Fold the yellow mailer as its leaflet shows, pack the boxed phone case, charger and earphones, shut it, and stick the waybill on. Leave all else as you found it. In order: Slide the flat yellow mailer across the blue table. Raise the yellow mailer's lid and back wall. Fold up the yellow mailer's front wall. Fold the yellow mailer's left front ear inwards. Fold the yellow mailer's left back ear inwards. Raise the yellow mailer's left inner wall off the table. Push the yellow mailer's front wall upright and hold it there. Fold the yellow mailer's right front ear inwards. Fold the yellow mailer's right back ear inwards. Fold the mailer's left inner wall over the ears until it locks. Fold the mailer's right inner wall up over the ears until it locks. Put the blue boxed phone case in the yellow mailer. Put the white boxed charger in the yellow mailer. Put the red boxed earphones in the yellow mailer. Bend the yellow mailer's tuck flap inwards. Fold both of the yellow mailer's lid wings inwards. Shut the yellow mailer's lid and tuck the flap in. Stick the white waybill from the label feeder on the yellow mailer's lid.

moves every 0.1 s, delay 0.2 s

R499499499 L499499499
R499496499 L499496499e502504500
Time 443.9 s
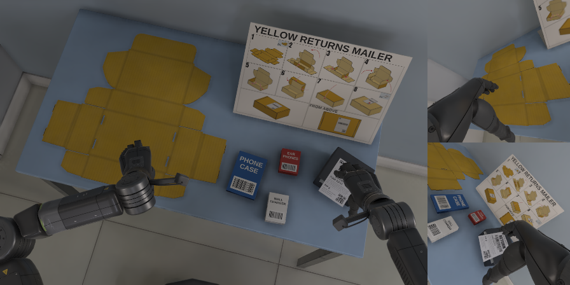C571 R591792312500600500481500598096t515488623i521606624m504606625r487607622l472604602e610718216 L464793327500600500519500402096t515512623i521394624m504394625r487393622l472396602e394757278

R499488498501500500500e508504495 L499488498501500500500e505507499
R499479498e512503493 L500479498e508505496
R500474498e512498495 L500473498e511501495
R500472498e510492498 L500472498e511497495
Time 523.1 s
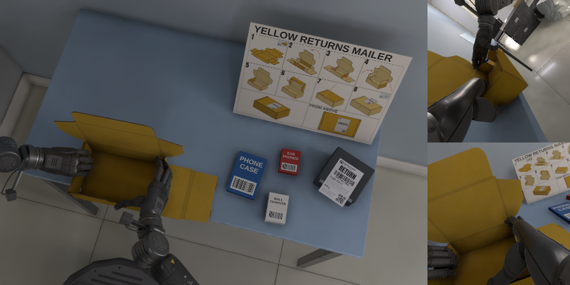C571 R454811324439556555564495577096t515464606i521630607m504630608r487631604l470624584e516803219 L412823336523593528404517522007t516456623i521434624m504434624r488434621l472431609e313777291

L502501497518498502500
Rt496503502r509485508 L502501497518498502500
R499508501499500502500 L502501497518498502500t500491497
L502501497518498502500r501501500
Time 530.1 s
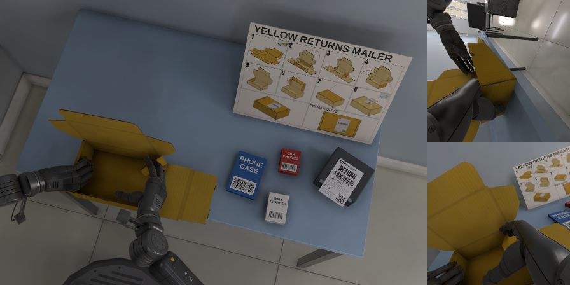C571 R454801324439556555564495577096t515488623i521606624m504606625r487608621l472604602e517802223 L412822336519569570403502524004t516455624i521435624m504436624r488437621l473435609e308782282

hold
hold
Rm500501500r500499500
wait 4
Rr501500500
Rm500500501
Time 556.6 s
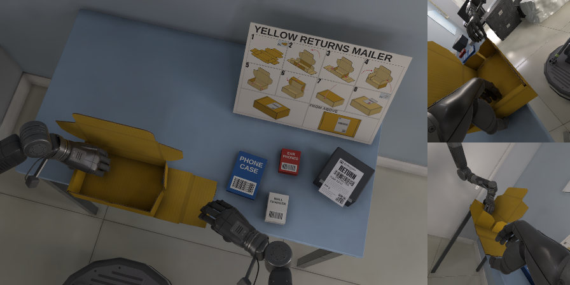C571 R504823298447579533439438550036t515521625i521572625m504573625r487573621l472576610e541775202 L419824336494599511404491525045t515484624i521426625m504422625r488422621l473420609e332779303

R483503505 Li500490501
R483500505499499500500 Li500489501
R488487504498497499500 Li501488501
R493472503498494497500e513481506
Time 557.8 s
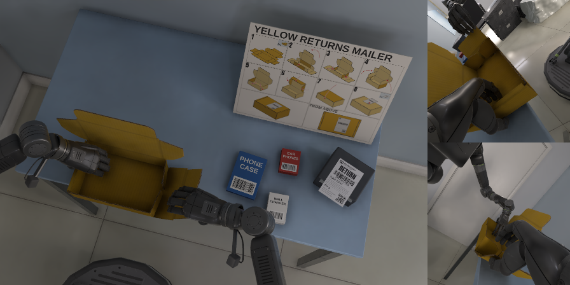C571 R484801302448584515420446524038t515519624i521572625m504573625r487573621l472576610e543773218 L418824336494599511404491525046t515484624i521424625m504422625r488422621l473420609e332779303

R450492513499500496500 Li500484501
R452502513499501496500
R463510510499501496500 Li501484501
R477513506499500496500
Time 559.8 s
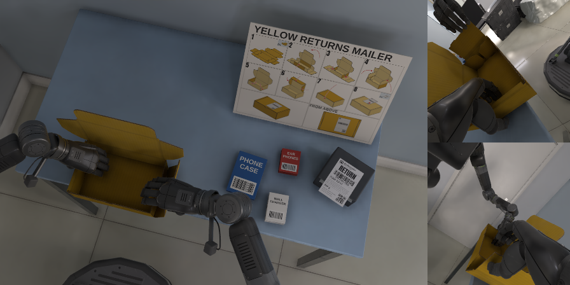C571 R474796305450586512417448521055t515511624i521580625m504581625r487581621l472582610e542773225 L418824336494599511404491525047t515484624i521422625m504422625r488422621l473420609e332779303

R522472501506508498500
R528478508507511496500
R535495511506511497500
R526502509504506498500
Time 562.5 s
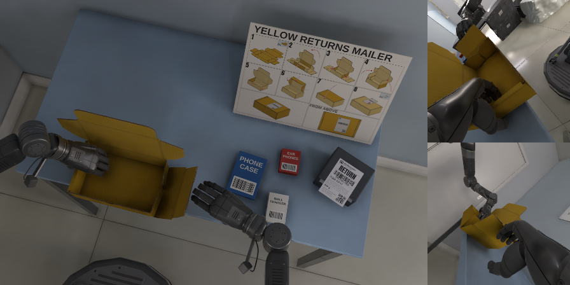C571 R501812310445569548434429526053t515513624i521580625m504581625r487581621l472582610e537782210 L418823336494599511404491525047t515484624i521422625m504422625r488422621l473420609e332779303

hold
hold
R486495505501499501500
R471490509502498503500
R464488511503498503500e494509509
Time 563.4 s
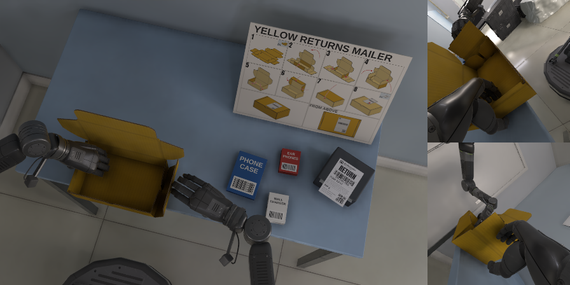C571 R487808315441565549436426521053t515513624i521580625m504581625r487581621l472582610e535785214 L418824336494599511404492525047t515484624i521422625m504422625r488422621l473420609e332779303

R474503507499496493500
R478501506497497489500
R480500505497499487500i501503501
R482500506498501485500e512482514
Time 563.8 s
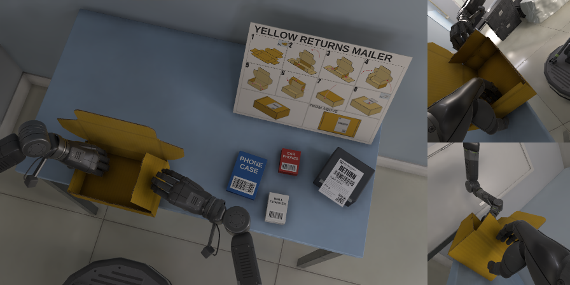C571 R473808318442567546432429517052t515513624i520578625m504581625r487581621l472582610e532789219 L418823336494599511404492525047t515484624i521423626m504422625r488422621l473420609e332779303

R484501507499502484500i501503501
R490503508499502482500
R494505507499502482500
R497505506499502482500 Li500484499
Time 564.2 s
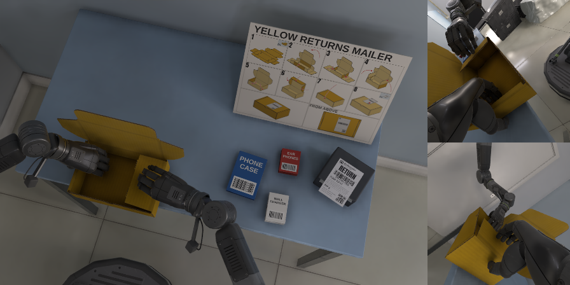C571 R466809321459580544418446520054t515513624i521582626m504581625r487581621l472582610e536782226 L418823336494599511404492525047t515484624i521422626m504422625r488422621l473420609e332779303

R497506506499501482500i500499500
R497506506499501482500i500498500
R497507507499501481500
R498510509499501481500i500497499
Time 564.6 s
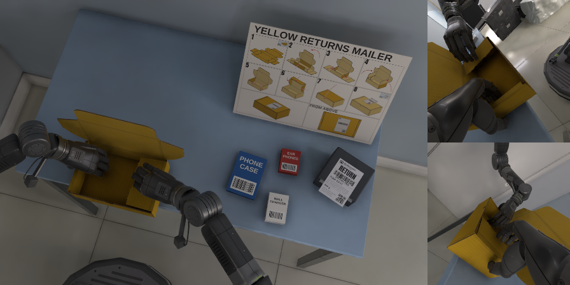C571 R465811323479588543408467523054t515513624i521583626m504581625r487581621l472582610e539776234 L418823336494599511404492525047t515484624i521422625m504422625r488422621l473420609e332779303

R499513511500501482500
R500510508500501488500 Li501486501
Rt500501501
Rt500502501
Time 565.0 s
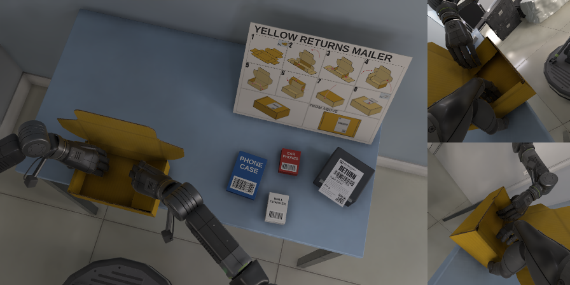C571 R465816326506590543403495524054t515512624i521580625m504581625r487581621l472582610e536775243 L418824336494599511404492525047t515484624i521421625m504422625r488422621l473420609e332779303

hold
R502502501499500499500t500501500m500497500r500497500l501499500
R502505500493500498500i500499500m500495500r500495500l501496500
R502507500486500496500t500500499
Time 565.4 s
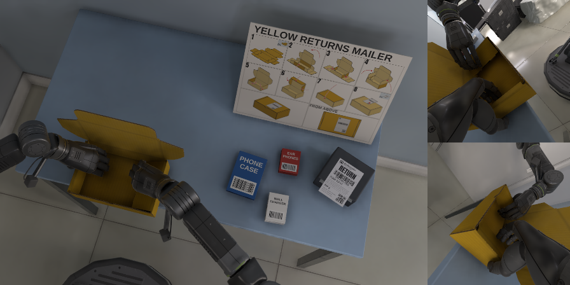C571 R465816326508590542403497525053t515513625i521581625m504581625r487581621l472582610e535775244 L418823336494599511404492525047t515484624i521422625m504422625r488422621l473420609e332779303

R502508499482500495500i500500501m500495500r500495500
R502509498481501494500t500507499i500497500m500499499l500496500
R502509497483501495500t500508500i500496500m500499500
R502508496485502496500
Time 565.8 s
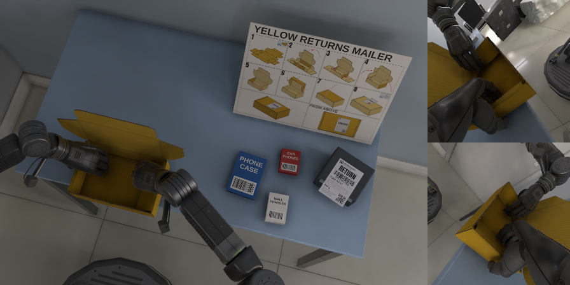C571 R466819325513596523403507525050t515513624i521581625m504576625r487575621l473578610e533774250 L418823336494599511404492525047t515484624i521422625m504422625r488422621l473420609e332779303

R503506497490502497500t500503500m500499500 Li501486500
R503505498495501498500t500504500i500495500m500496500r500497500l500497500
R504505499498500500500m500495500r500496500l500496500e501497501
R504504499t500504500i500496500 Li500487501
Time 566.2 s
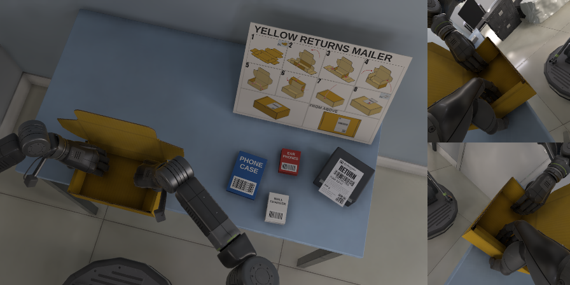C571 R467822323518598505405517525041t515521624i521577625m504576625r487573621l473575610e529773257 L418823336494599511404492525047t515484624i521422625m504422625r488422621l473420609e332779303

R505504499500500502500t500504500i500496500m500496500r500496500l500497500
R505504499501500502500t500504499i500495499m500495499l500497500
R505503499501500502500r500496500l500497500
R505503500500500502500t500503499i500495500m500495499r500499500l500497500
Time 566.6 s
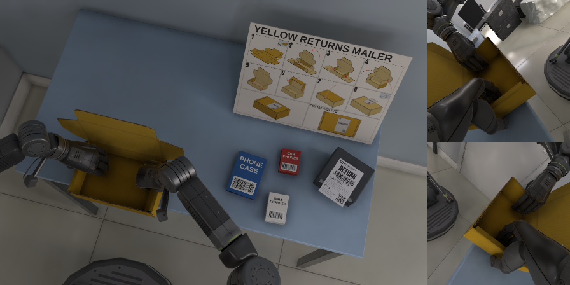C571 R468823323516599504404514524033t515525624i521574625m504572625r487569621l473571610e529772257 L418823336495599511403492525047t515484624i521422626m504422625r488422621l473420609e332779303

R504502500500500502500
R504502500501500502500r500499500 Li501488500
Rt500503500l500499500 Li501489500
R504502500500500501500i500496500
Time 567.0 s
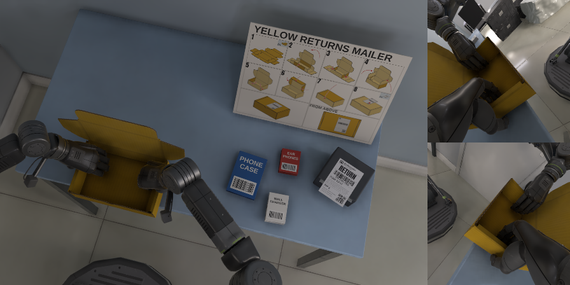C571 R468823323513599505404511524029t515527623i521571625m504571625r487569622l473568610e530773255 L418823336495599511403492525048t515484624i521421626m504422625r488422621l473420609e332779303

R504502500500500501500
Ri500495499m500495499l500499500 Li501490500
hold
Rr500498499
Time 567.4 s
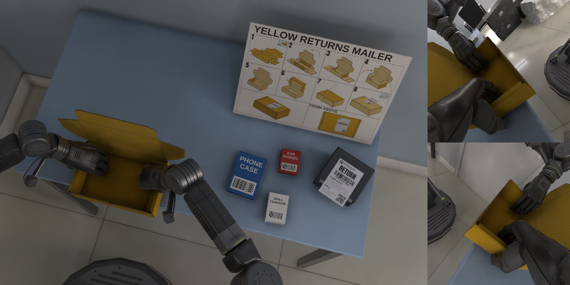C571 R469823323510599505403509524028t515528624i521571626m504571625r487569622l472567610e531773254 L418823336495599511403492525048t515484624i521421626m504422625r488422621l473420609e332779303

Rt500503499 Li500491500
hold
hold
Rt500504499 Li500492500
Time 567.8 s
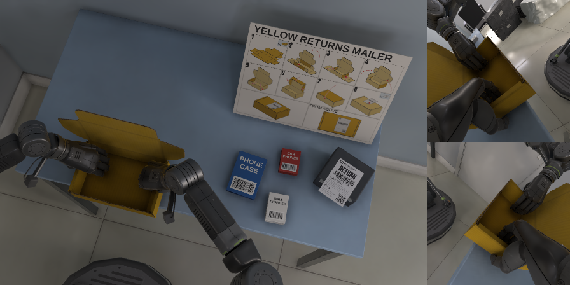C571 R469823323510599505403509524027t515528623i521570625m504570625r487568621l472566610e531773254 L418824336495599511403492525048t515484624i521421625m504422625r488422621l473420609e332779303

Rt500506499i500495499m500495499l500499500
Rt500507499i500494499 Li501492501
Rt500508499m501494499
Rt501509498i500492499m501493499 Li501493501
Rt501510497 Li501493501
Rt501511497i500491498m500493498
Rt501512497r501498500
Rt501513496i499490497m500492497
Rt501514496
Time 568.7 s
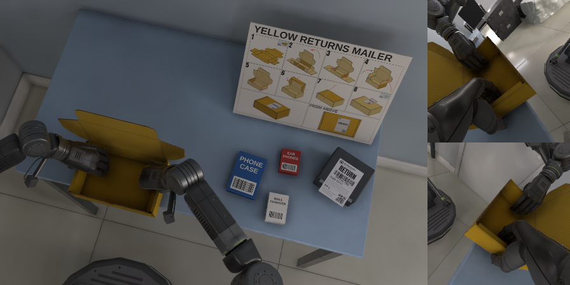C571 R469823323510599505403509524025t516529623i521570625m504569626r487568621l472565610e531773254 L418824336495599511403492525047t515484624i521421625m504422625r488422621l473420609e332779303

Li500493501
Rt501516495i500490498m500492498r500498500
Li500494501
Rt502519494i500488497m500491497r500497499l500498500
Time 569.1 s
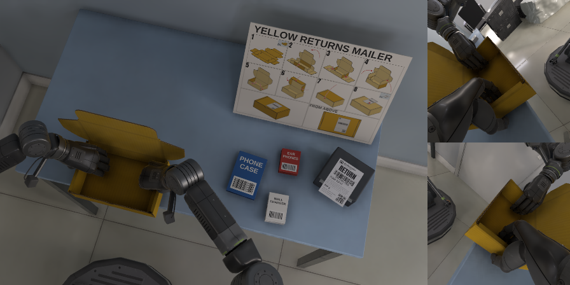C571 R469824323510599505403509524024t516530623i521569625m504568625r488567621l472565610e531773254 L418824336495599511403492525047t515484624i521421625m504422625r488422621l473420609e332779303

Rt502520493i500487496m501490497r500497499 Li501494502
hold
Rt502521492i499487496m501491497
hold
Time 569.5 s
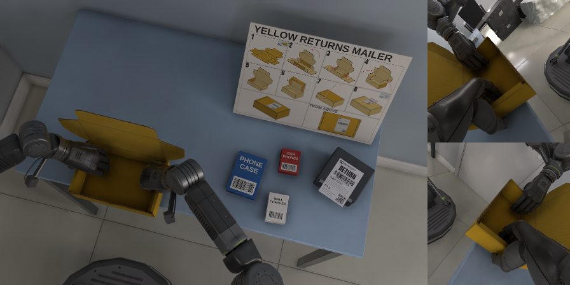C571 R469824323510599505403509524020t516532623i521567625m504567625r488565621l472564610e531773254 L419823336495599511403492525047t515484624i521422625m504422625r488422621l473420609e332779303

Rt502521492i499488496m500491497r500498500l500499500 Li500492500
Rt502522492i500488497
Rt503523491i500487496m500492497l500498500
Rt503523490i500488496m500492497r500498500
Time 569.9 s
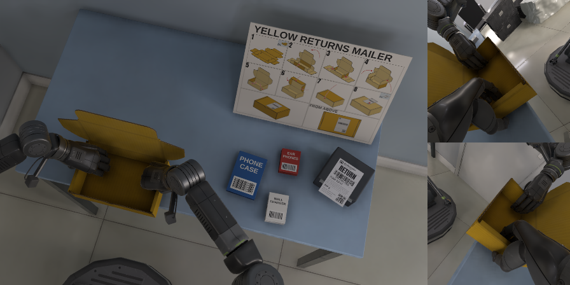C571 R470824322511599505403509524013t516535622i520563624m505563624r488563621l472563610e531773253 L419823336495599511403492525046t515484624i521423626m504422625r488422621l473420609e332779303

Rt503524490i499488496m500492498l500498500 Li501491500
R496499501501500505500t503524489i499488496r500498500l500498500
R497499501503500511500t503525489m500494498r500498500l500498500
R499499501504500515500t504528487i500488495m500493497r500498499l500497500
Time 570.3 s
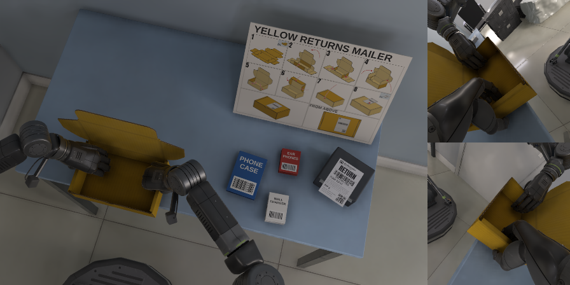C571 R471824322511599505404510525005t516538621i521558623m504558623r488561621l472561610e531773253 L419823336494599511404492525046t515484624i521424625m504422625r488422621l473420609e332779303

R500499500504500516500t504529486i500487495m500492497r500497499 Li500491501
R499499500504500516500t504529485i499485494m500491496l500498500
R499499500504500516500i499485494l501496499
R499499501503500512500t504529486
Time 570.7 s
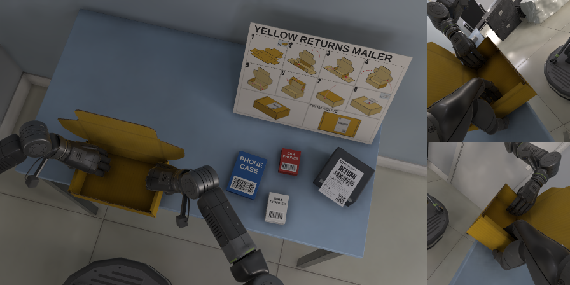C571 R471824322493599509403491525004t515539622i521557624m504558624r488559620l472559610e533776247 L419824336494599511404492525046t515484624i521423625m504422625r488422621l473420609e332779303

Rt505528486 Li501490502
R497498502501501503500
hold
Rt504528486m501491496
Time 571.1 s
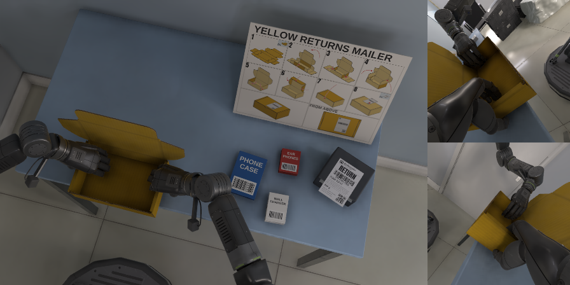C571 R471824322479597513405477523003t515539622i521557624m503558624r488559620l472561610e534779243 L419824336494599511403492525047t515484624i521423625m504422625r488422621l473420609e332779303

R496499501505502499500t503521491i499490495m501493497r500499500
R496499500511503496500t502515495i499493497m501495498l501495499
R495499499516503494500t502511497i499495498m501496498
R495499498517503493500t501508498i500496499r500499500 Li500489500
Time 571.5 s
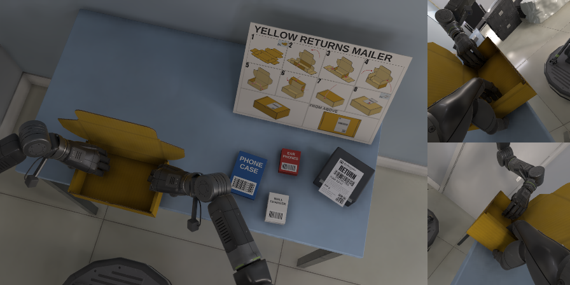C571 R471824322481597515405478523003t515539622i521557624m503557625r488559621l472560610e534778243 L419823336495599511403492525046t515484624i521423626m504422625r488422621l473420609e332779303

R495499498516503492500t501507498i500497499m500497498l502496499
R496500498516503492500t501506498i500499499m500498499
R496500498516503492500m500499500
R496500498516503491500t500506499i499500500
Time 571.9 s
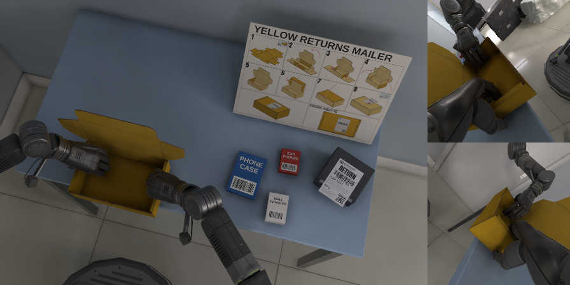C571 R471824322493593536404484522006t516536623i521557624m504557625r488559621l472559610e537778236 L419823336494599511403492525047t515484624i521423626m504422625r488422621l473420609e332779303

R496499499516502491500i500500501l501498499
R496499499516502491500
R496499499517502491500t501508498i500498500m500498500
R496500499516502491500t500509497i500497499m500497499l499500500
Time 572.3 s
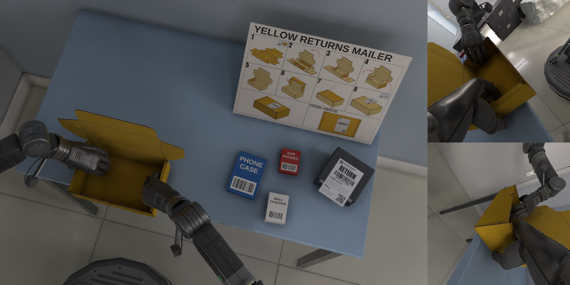C571 R470824322507583555403493523007t515535624i520557624m504557625r488559621l473558610e537779231 L418823336494599511404492525047t515484624i521422625m504422625r488422621l473420609e332779303

R497503499512501494500 Li501490500
R498508499
R498511499m500499500
R499514500m500498499l500499500
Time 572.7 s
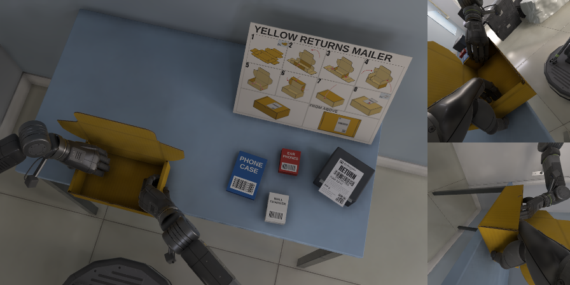C571 R470823322517571569403499525006t517535624i521556624m504556625r488559621l473557609e535784225 L418823336494599511404492525047t515484624i521422625m504422625r488422621l473420609e332779303

R499514500
Li501490501
hold
hold
